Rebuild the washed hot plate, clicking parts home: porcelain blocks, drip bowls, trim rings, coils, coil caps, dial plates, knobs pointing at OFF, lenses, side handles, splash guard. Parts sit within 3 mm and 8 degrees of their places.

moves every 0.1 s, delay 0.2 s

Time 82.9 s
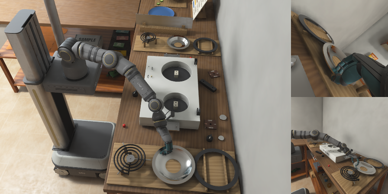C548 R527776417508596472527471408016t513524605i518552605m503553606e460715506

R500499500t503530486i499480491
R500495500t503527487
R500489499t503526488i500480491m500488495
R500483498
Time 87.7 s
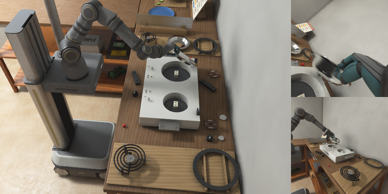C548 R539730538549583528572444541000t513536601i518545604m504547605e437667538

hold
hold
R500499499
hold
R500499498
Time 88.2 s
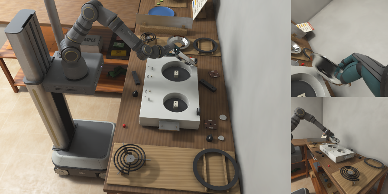C548 R539730538549583528572444541000t513536601i518545604m504547605e437667538

Rt501514495
hold
R500499499
hold
Rt502516493i498479487
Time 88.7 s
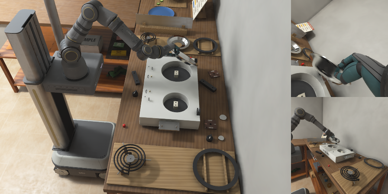C548 R539730537549583528572444541000t513535602i518544604m504547605e437667538

hold
R499502499t502513495i498483490m500491495
R498509499t502509497i499486492m500492496
R496517499500500501500t502507498i499488494m500493496
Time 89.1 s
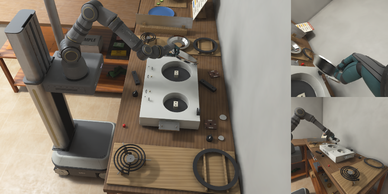C548 R539730537549583528572444541000t512534603i518544604m504546604e437667538

R494522497499500504500t502505498i499490495m500494496
R491524496497500507500t502505498i500492496m499495497
R489524494494500511500t502505498i500493496m499496497
R487525492493500513500i500494497m500497498
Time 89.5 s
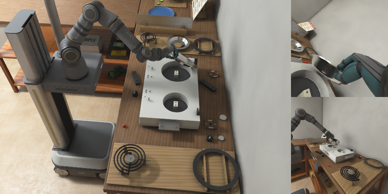C548 R537736537547584527573446541000t512532603i517543604m504545604e439668538

R487525492492500514500t501505499i499495498m500498499
R487526492492500514500i499496498m500499499
R488526492492500514500t501506498i499495498m500498499
R488526493492500514500t501507498
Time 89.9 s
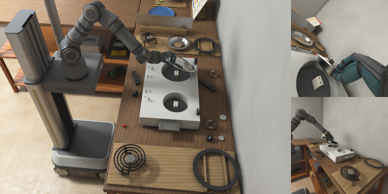C548 R534744535536591521579459545001t513531603i518543604m504545603e439668539

R490525493492500513500
R491524494492500512500t501508498m500498500
R493521495493500511500t501508498i500495498
R494519496494500510500t501509498i500496499m500498500e508508509
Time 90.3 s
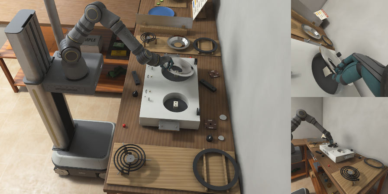C548 R530752532523596513584474548006t513527604i518545604m504547604e440669540

R494518496495500510500t501512497
R495516497496500508500t501514496i499495498m500496498
R497510498497500506500t502516496i499493498
Rm500493497
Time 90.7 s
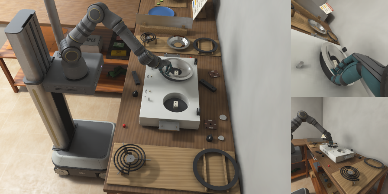C548 R527758531513599508586485549014t513522605i518547605m503550606e443671542

hold
hold
hold
hold
